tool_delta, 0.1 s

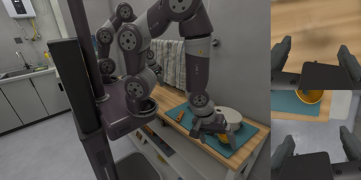R 269 430 351, 40 91 -9, 71 -37 -60, 91. L 137 388 871, 33 94 10, 18 4 -98, 94. Base. Camera 529, -5 45 89, 99 11 0

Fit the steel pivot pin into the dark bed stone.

R538490503504517492500 L510531493497509513500 B500500500
